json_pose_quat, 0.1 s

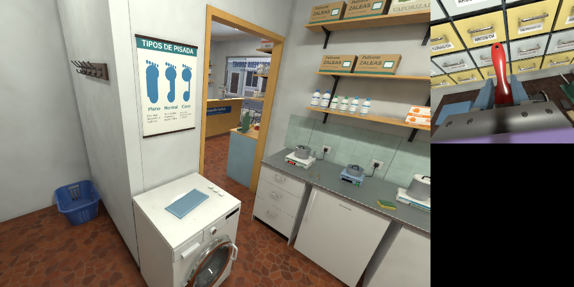R 442 418 724, 91 -1 -41, -1 -100 1, 36. Base. Camera -1785 -320 857, -65 67 -36, 69 72 7
{"arm": {"position": [0.442, 0.418, 0.724], "rotation": [0.006, 0.840, -0.004, 0.542], "gripper": 0.036}, "base": [0.000, 0.000, 0.000]}

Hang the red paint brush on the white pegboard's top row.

{"arm": {"position": [0.442, 0.418, 0.744], "gripper": 0.001}}
